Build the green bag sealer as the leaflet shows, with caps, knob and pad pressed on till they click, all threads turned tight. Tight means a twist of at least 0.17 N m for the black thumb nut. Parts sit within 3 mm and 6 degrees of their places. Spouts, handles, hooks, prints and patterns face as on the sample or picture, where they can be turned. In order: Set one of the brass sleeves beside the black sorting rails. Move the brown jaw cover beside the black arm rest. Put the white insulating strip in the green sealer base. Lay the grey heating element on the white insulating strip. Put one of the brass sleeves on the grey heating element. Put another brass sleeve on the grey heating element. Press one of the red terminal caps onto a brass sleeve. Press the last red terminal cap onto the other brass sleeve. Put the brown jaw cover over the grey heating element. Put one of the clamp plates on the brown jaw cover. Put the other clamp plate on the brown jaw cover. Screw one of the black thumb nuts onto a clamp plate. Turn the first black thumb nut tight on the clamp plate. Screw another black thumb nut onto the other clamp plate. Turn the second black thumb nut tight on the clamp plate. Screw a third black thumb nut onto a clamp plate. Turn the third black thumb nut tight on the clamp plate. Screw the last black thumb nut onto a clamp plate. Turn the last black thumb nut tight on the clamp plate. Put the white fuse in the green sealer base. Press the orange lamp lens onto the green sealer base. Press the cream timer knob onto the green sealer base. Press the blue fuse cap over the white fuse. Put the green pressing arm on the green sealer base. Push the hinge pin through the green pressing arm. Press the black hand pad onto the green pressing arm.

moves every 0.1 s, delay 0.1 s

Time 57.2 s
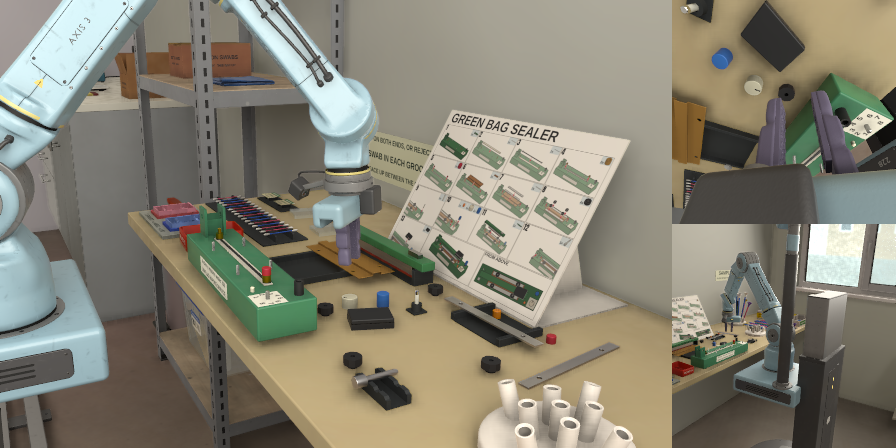C516 R509579477507600497459501409022e443472481

R552505489499497496500
R552507490499496496500
R552508490499496496500
R553509490499496496500
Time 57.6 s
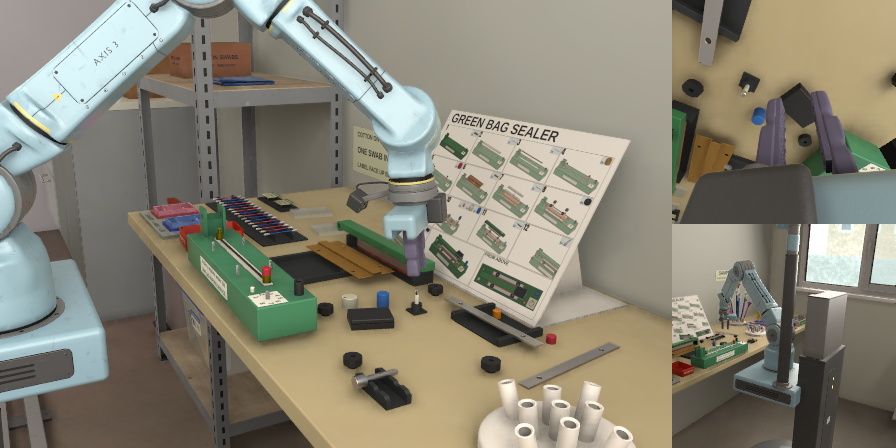C516 R532582472512599496464501407022e457483479

R552509489499496496500
R552511489498497496500
R549513490498497496500
R544514491499497496500
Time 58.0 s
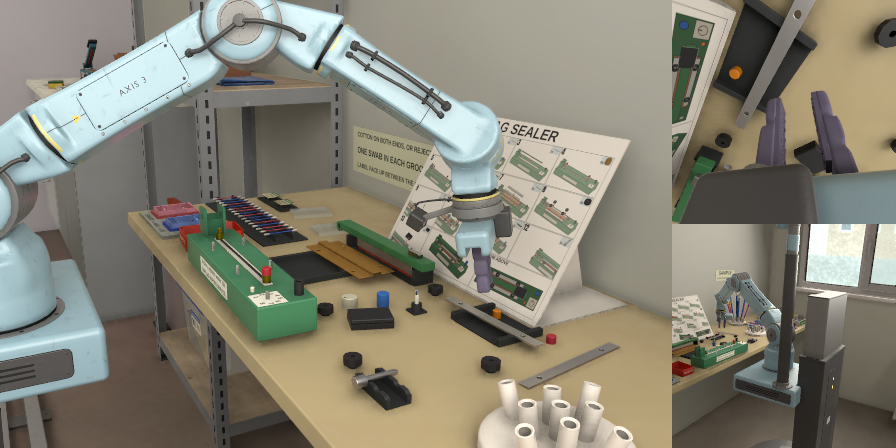C516 R552585468517598495469500405022e470500476

R541514492499497496500
R536517493499497497500
R529520494499497497500
R518519496
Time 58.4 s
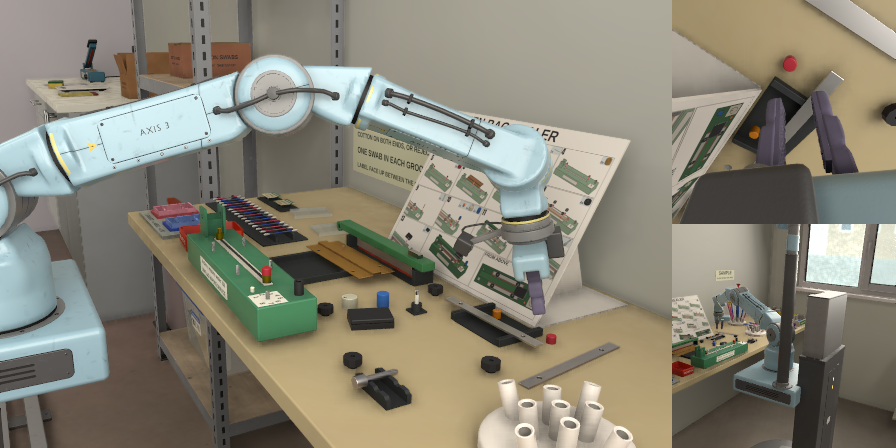C516 R571593464522597494474499403022e480522472

R508514498
R502507500
hold
hold
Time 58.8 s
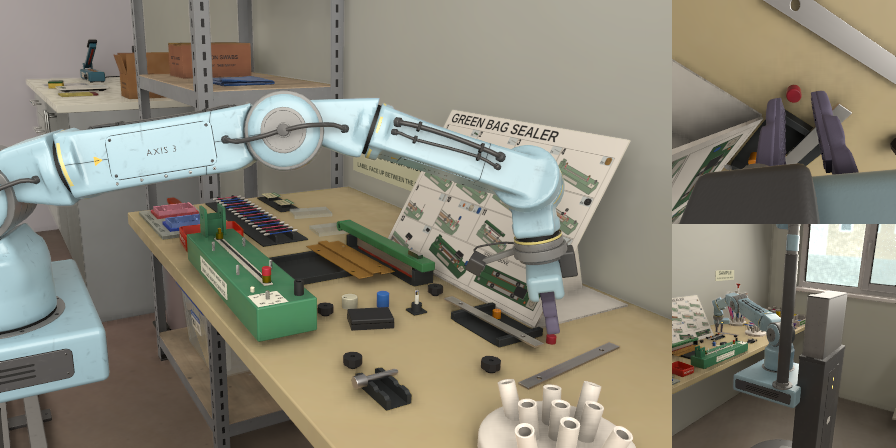C516 R575598463523597493475499403022e483533470

hold
R501504500499500499500
R501508500
R500511500
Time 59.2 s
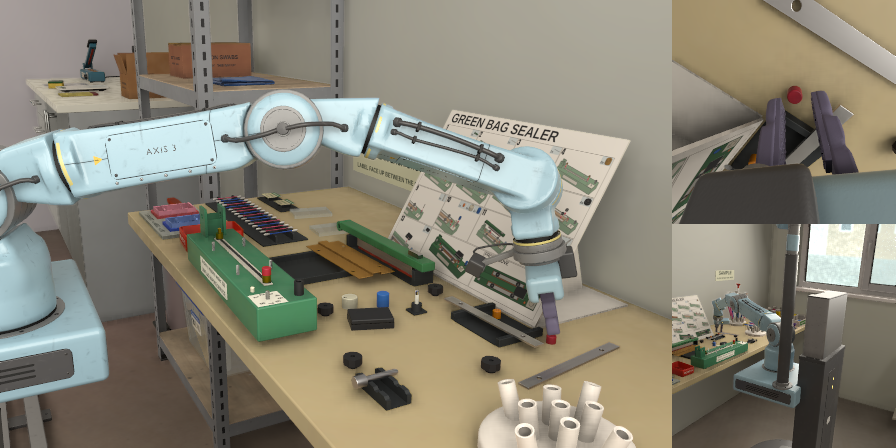C516 R575599464524597493475499403022e483532470

R500511500500500500479
R499507499
R499502498
R500500498
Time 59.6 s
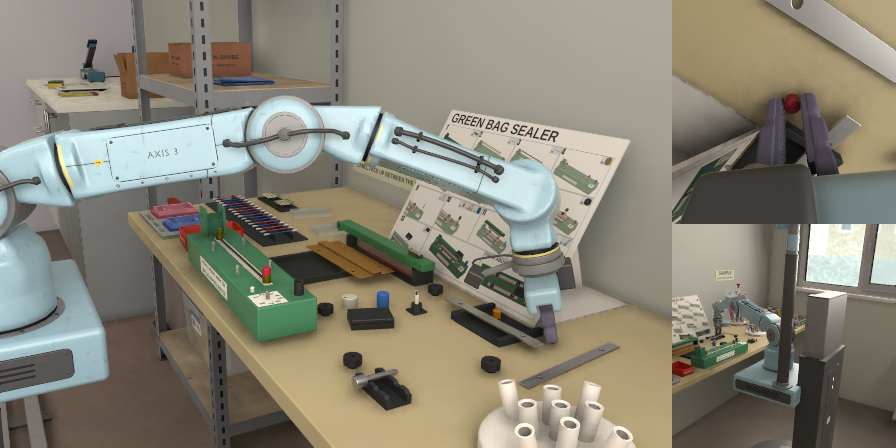C516 R575602463524597493475499403013e483534470

hold
hold
hold
R498493501
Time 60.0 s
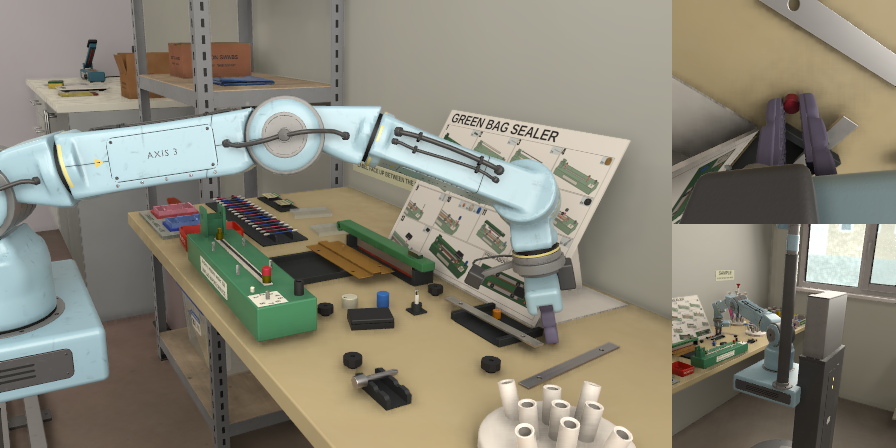C516 R575602463524597493475499403012e483534470

R495485502
R487479508500499500500
R477480514
R469480519
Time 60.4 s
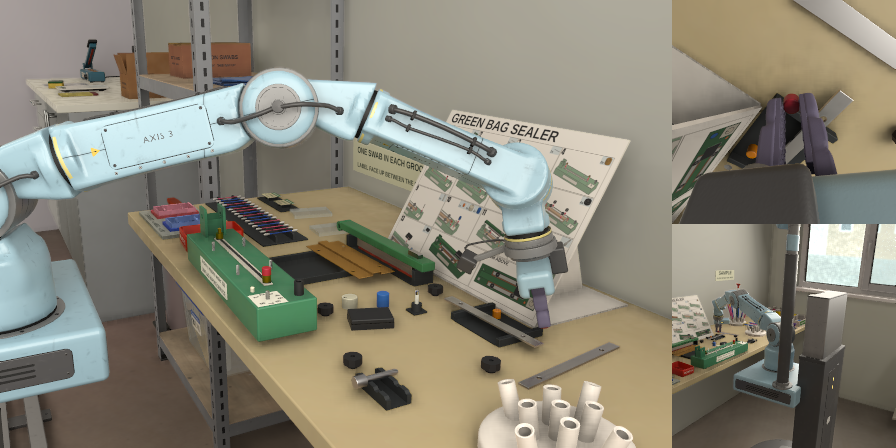C516 R571596465524597493476499403012e481526472

R463482522500499500500
R459484524
R456487525500499501500
R455489526500498501500
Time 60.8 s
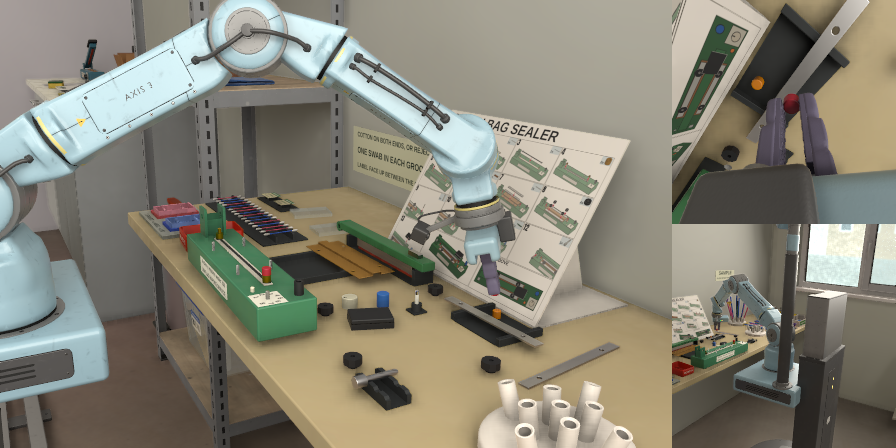C516 R554588475525597493477499403012e471503479

R455490526
R455491526500499501500
R455492527500498501500
R455492527
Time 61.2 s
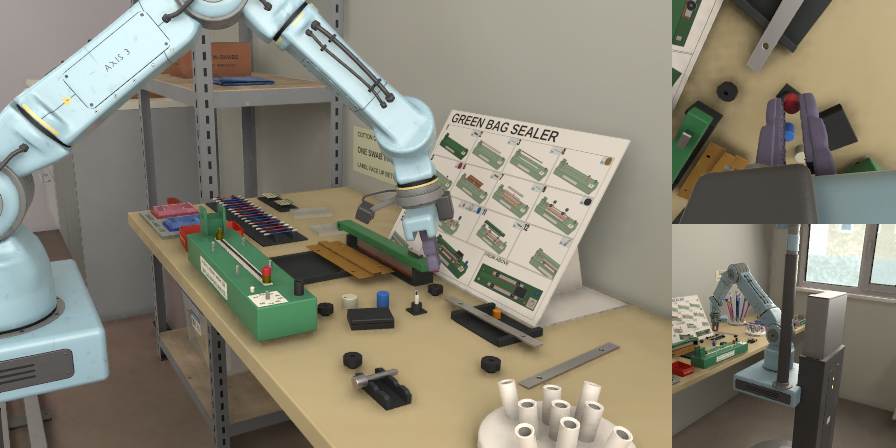C516 R534584487525597494479500402012e458487486

R454493526500499500500
R455494526499499500500
R455495526499498501500
R455495526
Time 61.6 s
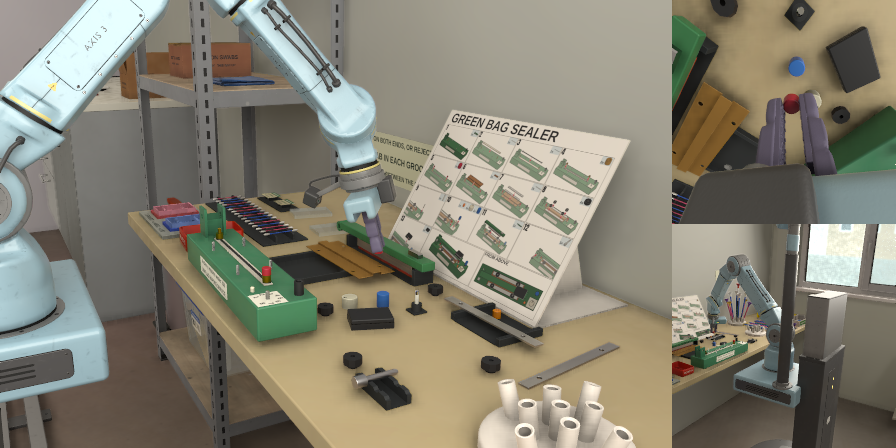C516 R517581497525597494480499402012e445476494

R455495526500499500500
R455496526500499500500
R456497526
R455497526500498500500
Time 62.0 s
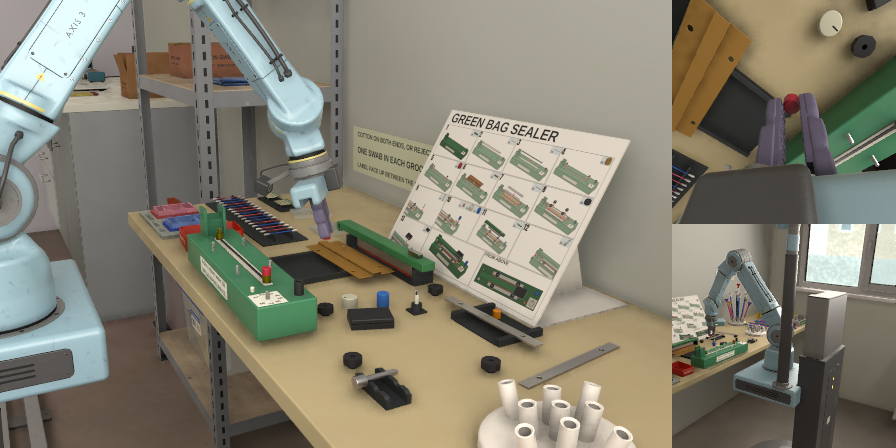C516 R497579509525597495483499402012e430469500

R454497526
R454498526500499501500
R455499526500499501500
R455500526500498500500
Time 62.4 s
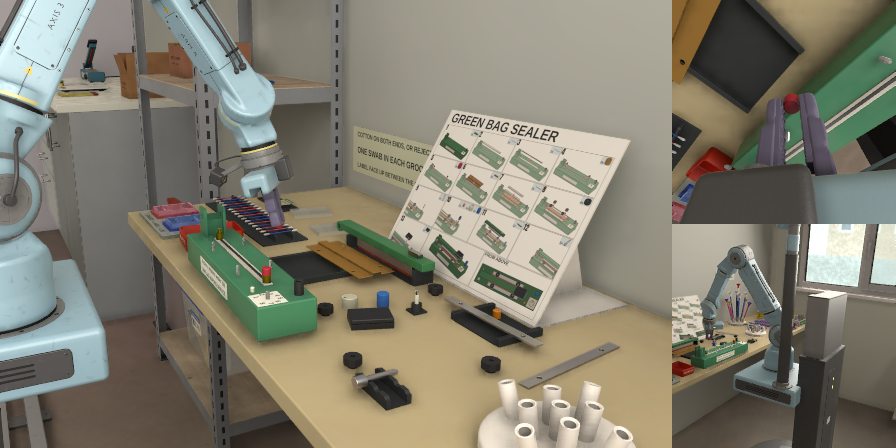C516 R476578520525597496484499401012e416465506

R455501527
R458503525500499500500
R464505521
R474507515
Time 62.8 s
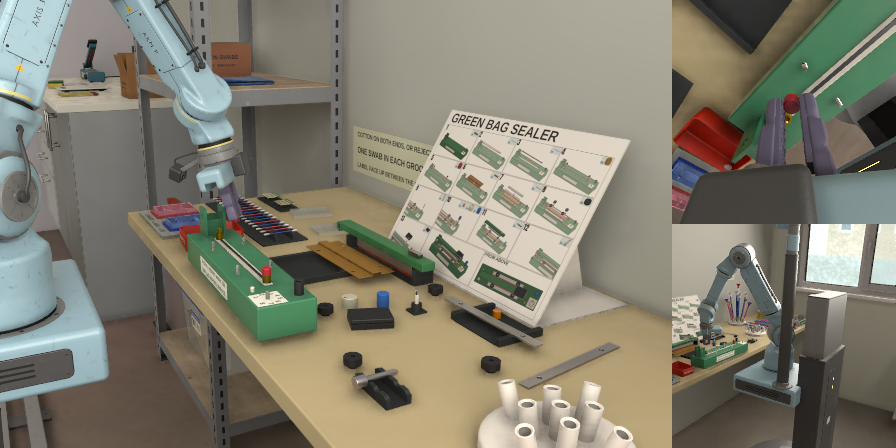C516 R455579533525597496486500401012e402463511

R484509509500499501500
R493508504
hold
hold
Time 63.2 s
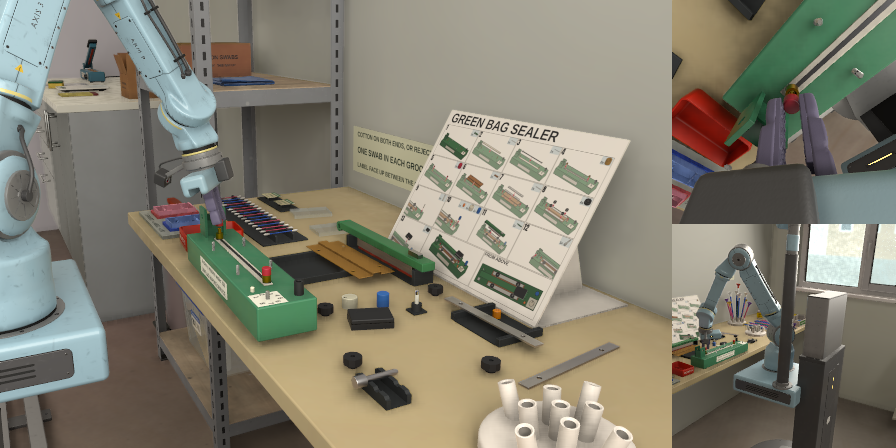C516 R449582537525597496487500401012e398465515

hold
R500501500
R500503500500500499500
R500504500
R500505500
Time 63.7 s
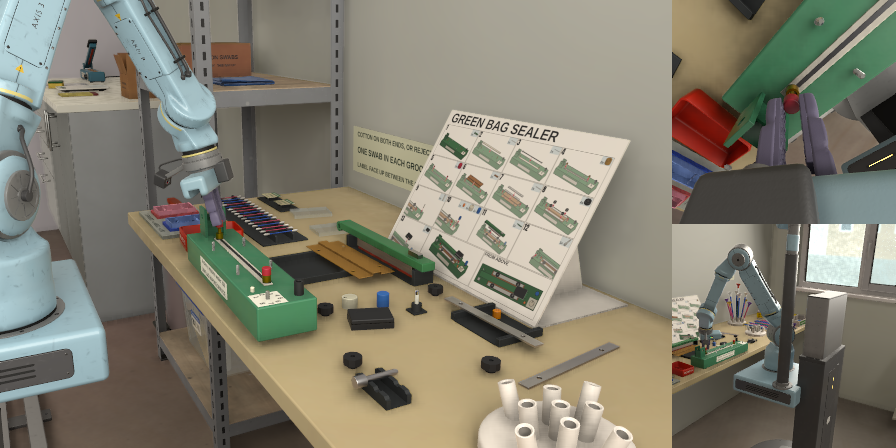C516 R449583537525597497487500401012e398465516

R500506500
R500505500
hold
R500501500
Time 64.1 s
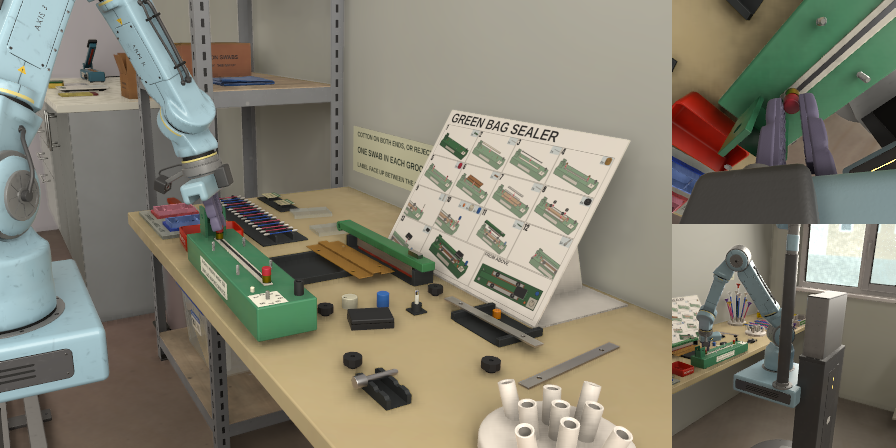C516 R449585537526597496487500401012e398466518

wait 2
R500503500
R501505500
R501506500
R501508500
R501509500
R501510500
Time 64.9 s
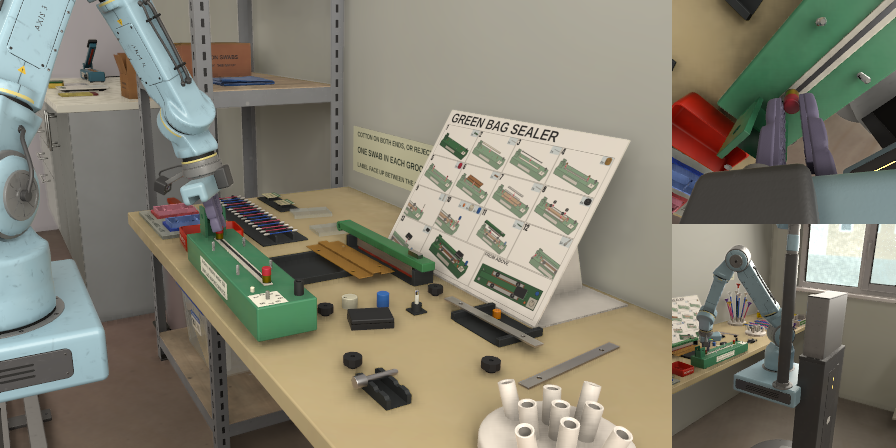C516 R449585537526597496487500401012e399466518

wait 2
R501508500
R501505500
R500501500
R500498500
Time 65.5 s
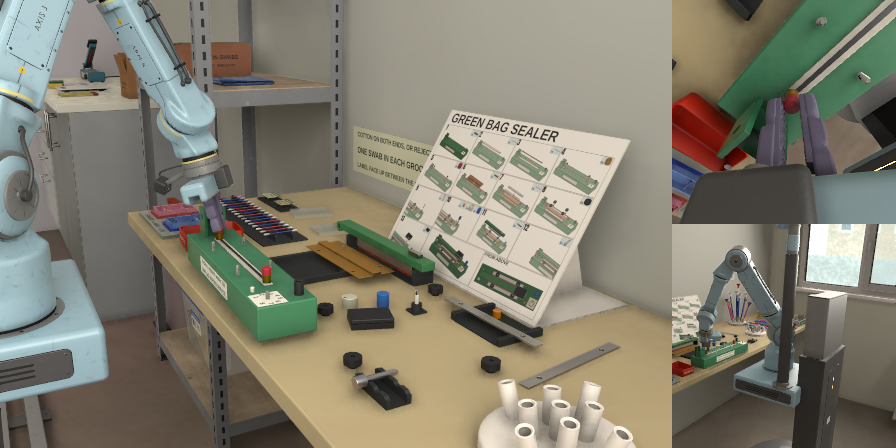C516 R449585537526597496487500401012e399466518

hold
hold
R500498501500500500510
R500498501500500500506
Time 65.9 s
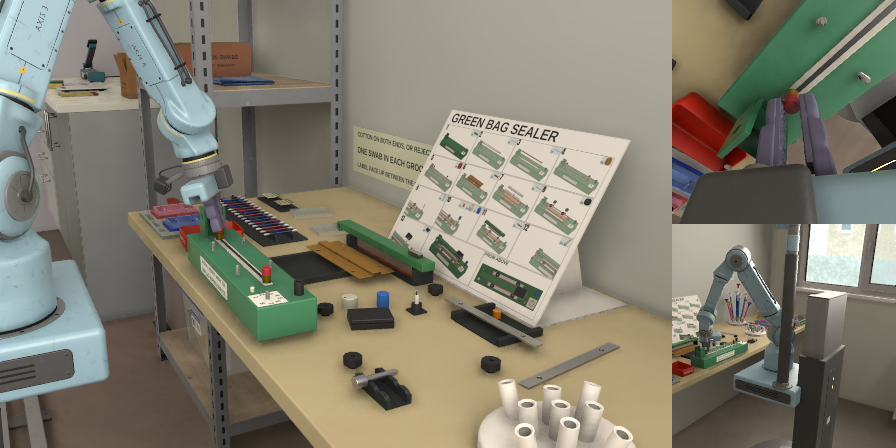C516 R449585537525597497487500401012e399466517

hold
hold
hold
R500499501
R500497502
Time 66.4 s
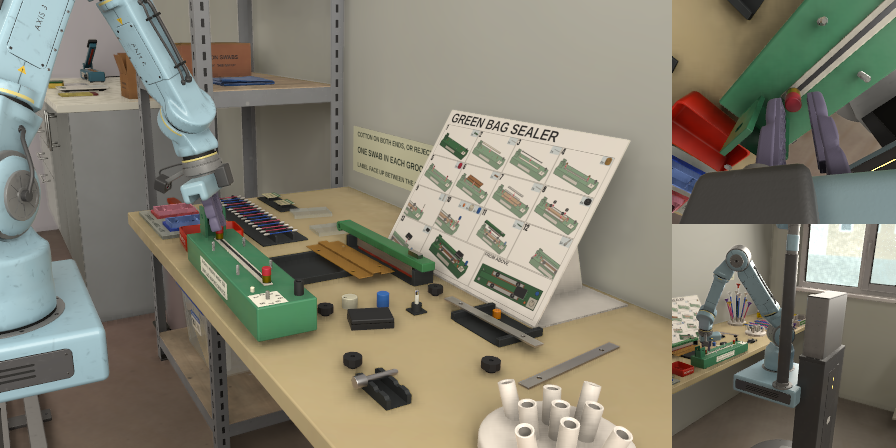C516 R449584537525597497487500401019e398466517

R500490501
R501482500
R504469501501502500500e495486475
R510461503502505501507e497485471
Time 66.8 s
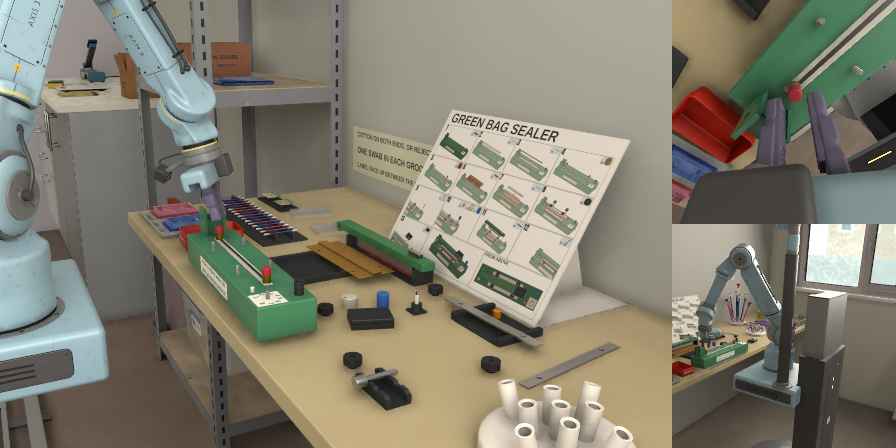C516 R449578537525597497487500401019e397464514

R525467505503511503500
R539480509504516504500
R547496511504518505500
R549507511504519505500
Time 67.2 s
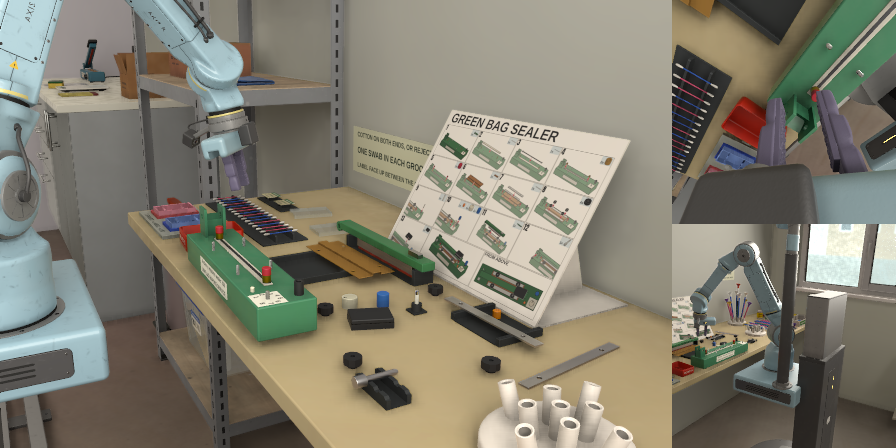C516 R462566540520598497469504405026e400461507

R549517511504519505500
R548521510504519504500
R545525509503519504500
R543528509503519505500
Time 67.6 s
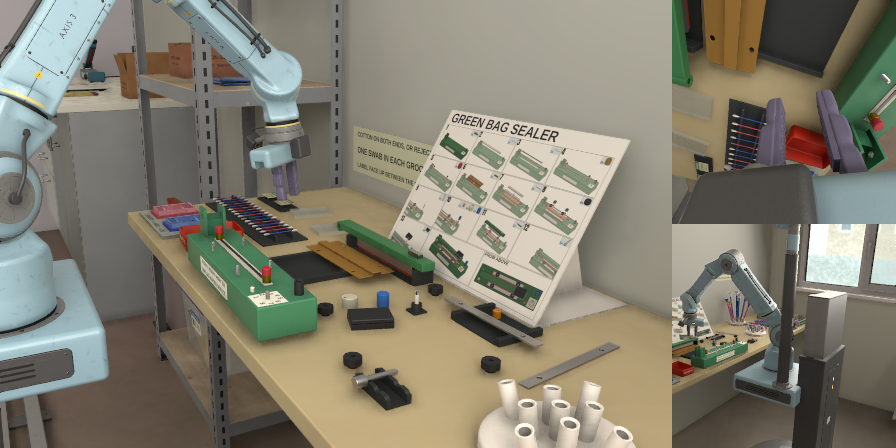C516 R483573545512599498442506419026e416471517

R541532509503519505500
R537534508502519504500
R529534507502519504500
R520530505502517504500
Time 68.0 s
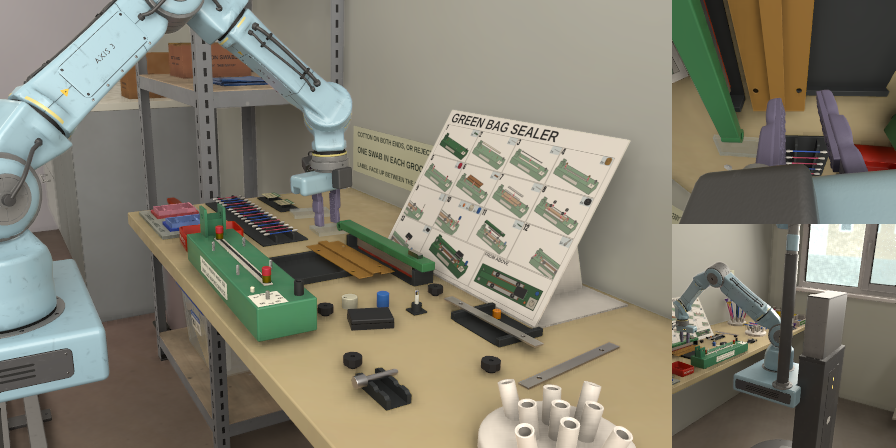C516 R500587548505600499421503439026e433488526

R511523502501512503500
R504516501500506501500
R501508500
hold
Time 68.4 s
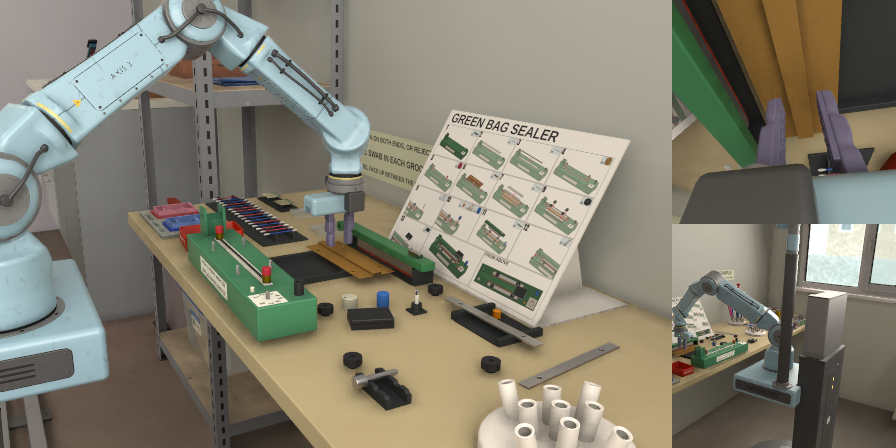C516 R505596549501600499412500452026e441498529

R499500500
hold
hold
hold
R500503500
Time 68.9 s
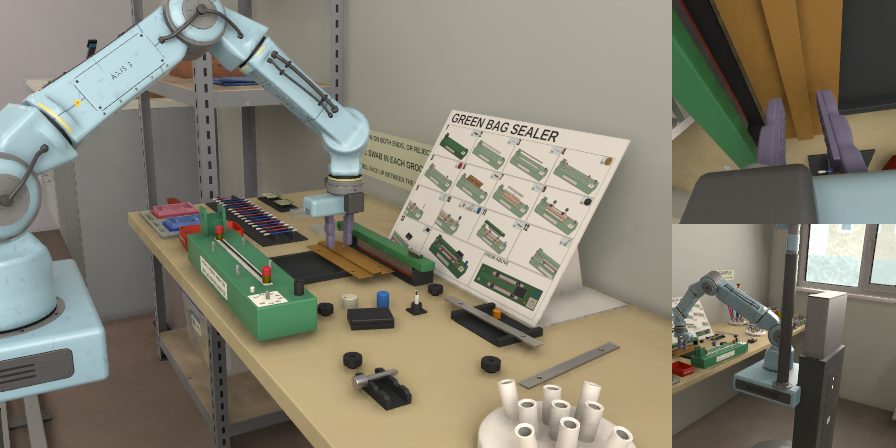C516 R505597549501600499412501452026e441498530

R500507500
R500509500
R500508500501500500475
R499504500
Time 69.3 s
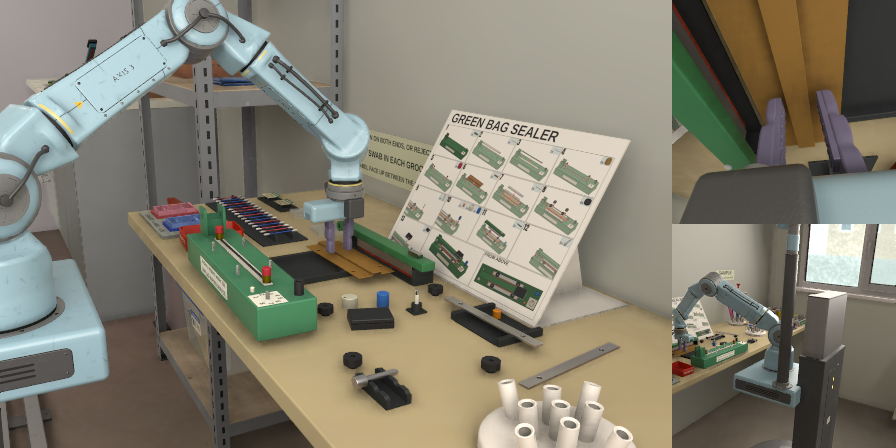C516 R505599549501600499412500452026e441500530

R498501499500500500500
hold
hold
hold
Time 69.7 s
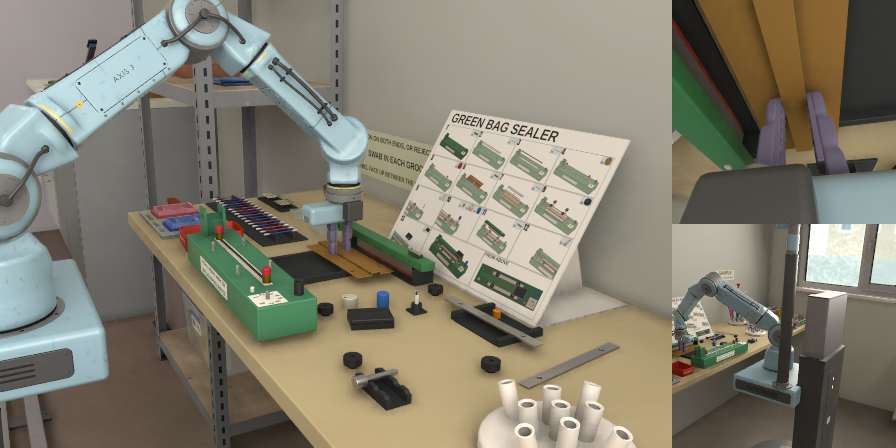C516 R504600549501600500412501452018e442500530

hold
hold
R500493500
R498485499
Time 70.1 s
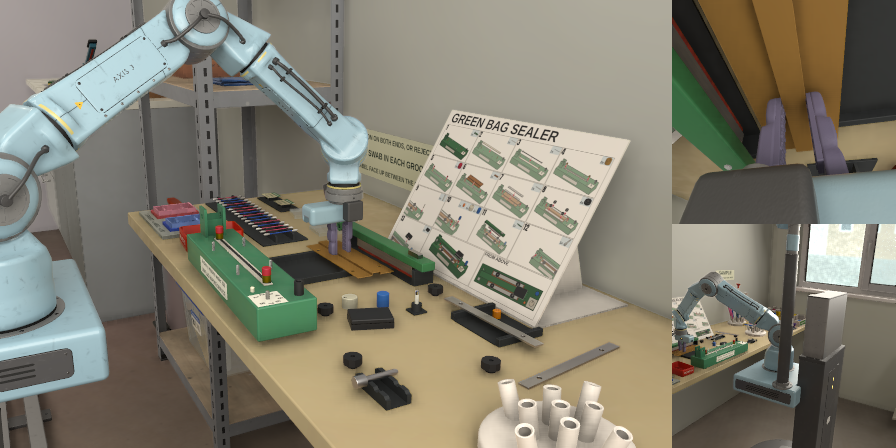C516 R504600549501600500412501452018e442500530

R490476493
R481471486500501500500
R473471480
R468476475
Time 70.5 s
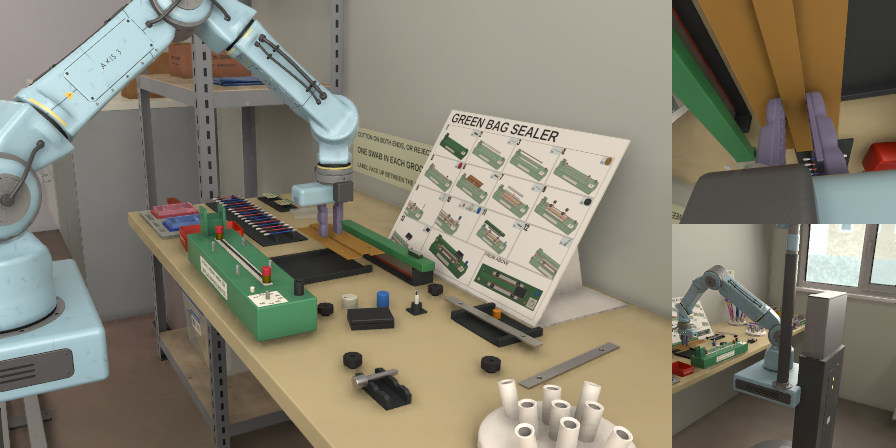C516 R498589545501600500412501452018e436491527

R464482473499501501500
R462485472
R462489471500501500500
R462491470
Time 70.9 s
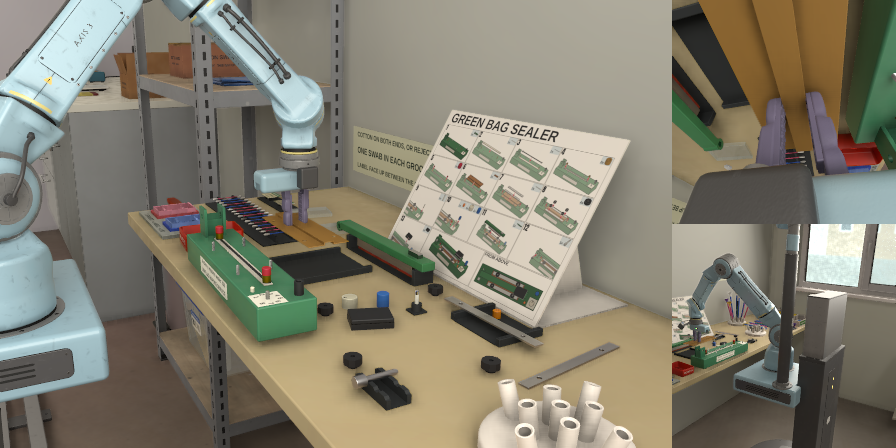C516 R482581533501600500412501453018e425477519

R462495472500501500500
R462498473
R468503476499501501500
R476507481
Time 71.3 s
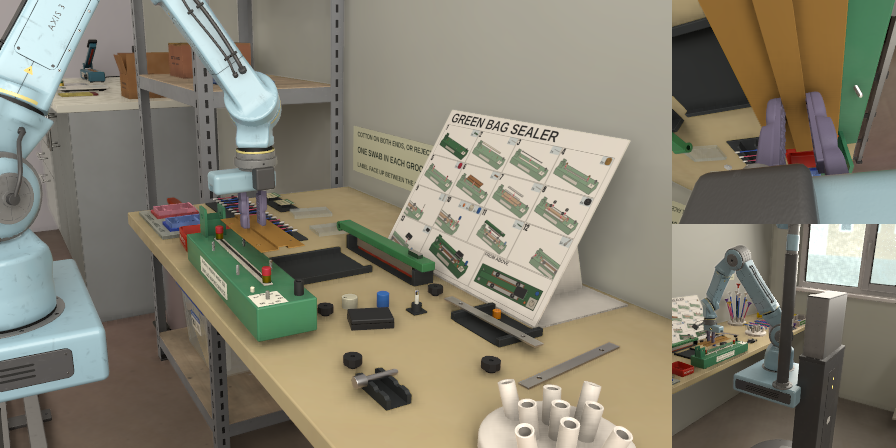C516 R467580522501600501411502454018e415466509

R486510489500501500500
R493509495
R498506498
hold
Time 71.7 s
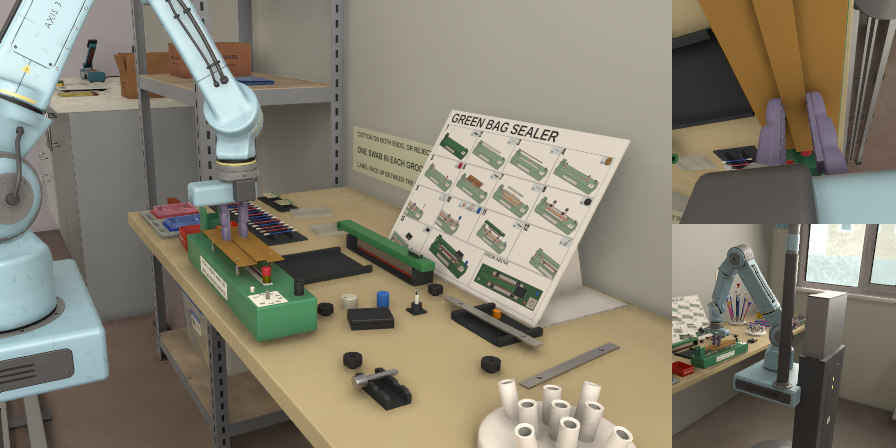C516 R460584516501600501410501456018e414465507

hold
hold
R500502501
R500505501
R500506500
